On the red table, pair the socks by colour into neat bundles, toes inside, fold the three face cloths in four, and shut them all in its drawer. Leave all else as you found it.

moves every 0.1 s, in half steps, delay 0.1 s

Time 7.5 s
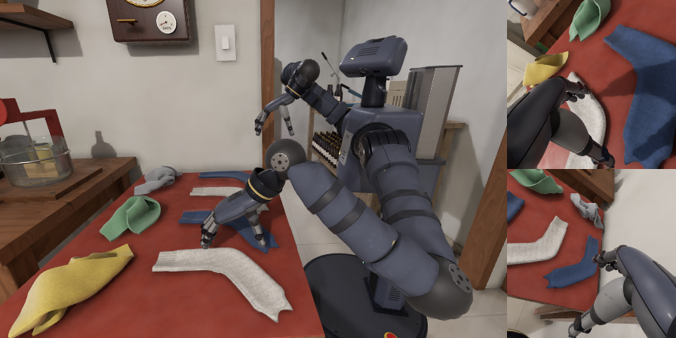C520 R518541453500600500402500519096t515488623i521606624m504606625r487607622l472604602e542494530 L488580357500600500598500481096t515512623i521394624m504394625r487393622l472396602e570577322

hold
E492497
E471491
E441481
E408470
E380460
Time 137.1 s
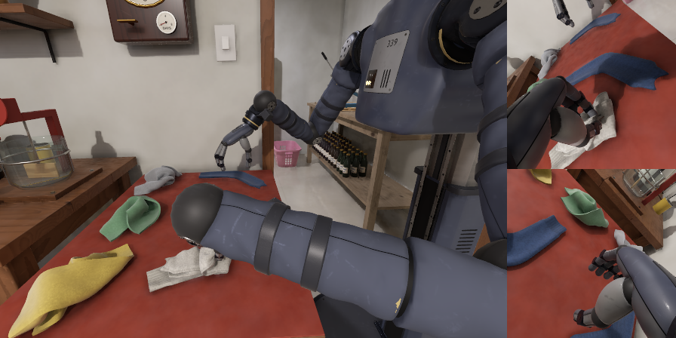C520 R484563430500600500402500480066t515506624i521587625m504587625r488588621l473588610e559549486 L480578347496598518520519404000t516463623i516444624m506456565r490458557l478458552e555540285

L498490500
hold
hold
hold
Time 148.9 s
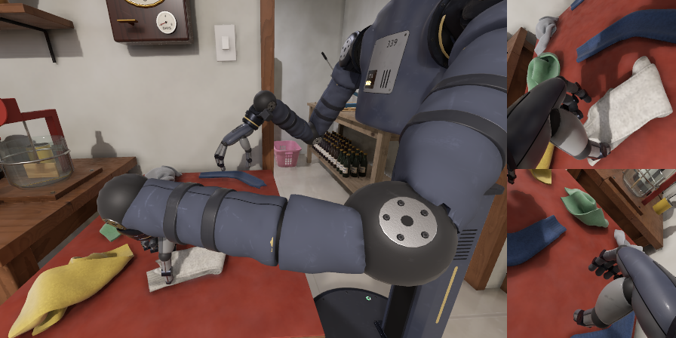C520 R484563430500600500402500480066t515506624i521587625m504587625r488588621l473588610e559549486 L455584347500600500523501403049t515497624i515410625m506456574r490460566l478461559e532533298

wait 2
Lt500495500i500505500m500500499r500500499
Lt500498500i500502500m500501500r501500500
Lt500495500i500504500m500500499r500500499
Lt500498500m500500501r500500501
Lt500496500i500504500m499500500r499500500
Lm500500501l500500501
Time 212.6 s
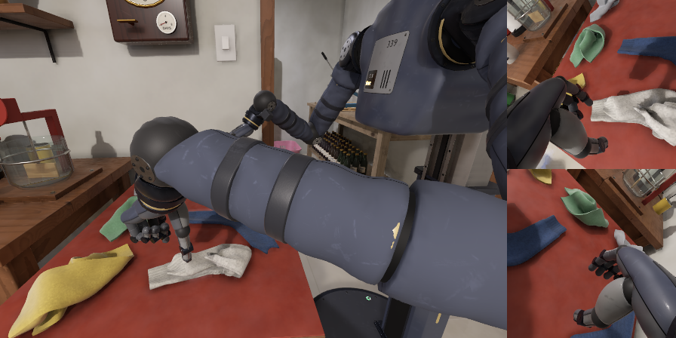C520 R484563430500600500402500480066t515506624i521587625m504587625r488588621l473588610e559550486 L464564333506600507578500438037t515488624i515418626m507456574r490460566l479460560e548525275

L489500489494468504500
L489502489494468502500
L491502490494468502500
L491502490494466502500
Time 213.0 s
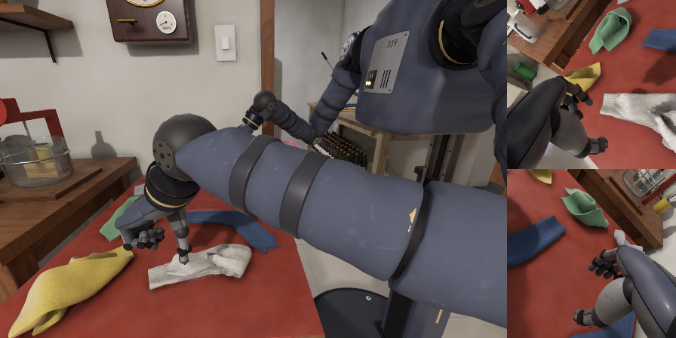C520 R484563430500600500402500480066t515506624i521587625m504587625r488588621l473588610e559550486 L462564330503600504591500458037t515488624i515418626m507456574r490460566l479460560e549527275

L491502490494466502500
L490502493496468502500
L492504492496470500500
L494504494496474500500
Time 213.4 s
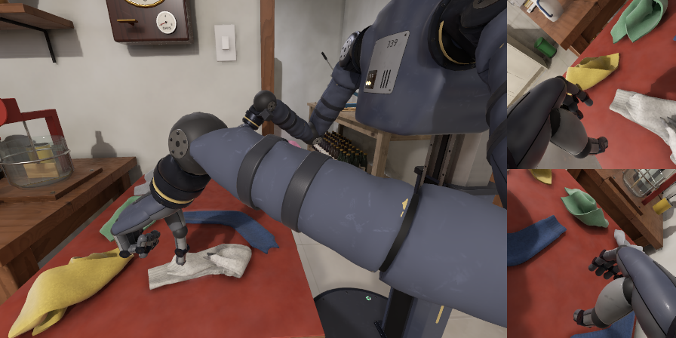C520 R484563430500600500402500480066t515506624i521587625m504587625r488588621l473588610e559550486 L459565328500600502598500481037t515488624i515418626m507456574r490460566l479460560e548529278

L496502496498482500500
L498500498498490500500
L498500498
L500500500500498500500
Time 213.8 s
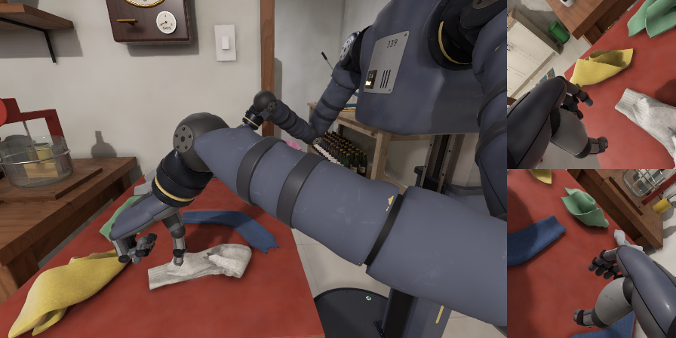C520 R484563430500600500402500480066t515506624i521587625m504587625r488588621l473588610e559550486 L459565327500600500600500493037t515488624i515418626m507456574r490460566l479460560e548530279

hold
hold
L500500500
Lt500503500i500496500m499500504r500500501
Lt500510501i502489501m499497521r500502512l501502505
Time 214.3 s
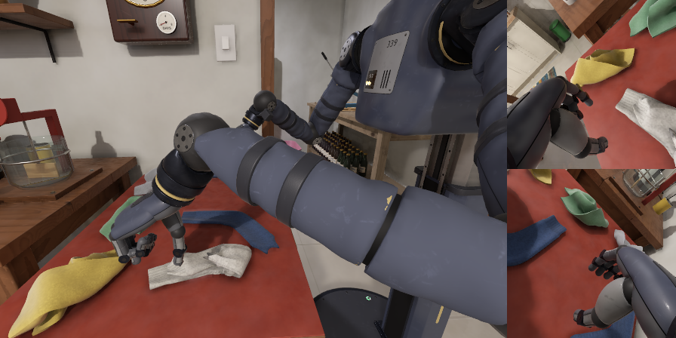C520 R484563430500600500402500480066t515506624i521587625m504587625r488588621l473588610e559550486 L459565327500600500600500494037t515489624i515417626m506457575r490460566l479460560e548531279

Lt500518500i504485500m498476542r498488541l501500525
Lt501520499i505481498m498445545r496461553l497477546
Lt501514498i504487498m499447529r497435541l491444540
Lm500460509r500451517l491437517
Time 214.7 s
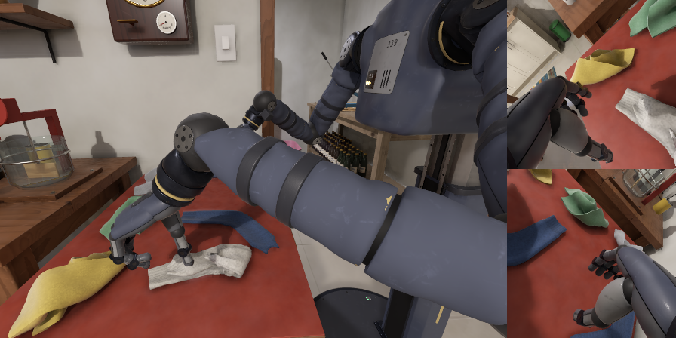C520 R484563430500600500402500480066t515506624i521587625m504587625r488588621l473588610e559550486 L459565327500600500600500494092t515510624i520396625m504411625r487426622l476440606e548531279

Lm500482500r501473501l496462499
Lr501488498l500482493
Lt500499500i500501500m500498500r500493498l501494497
hold
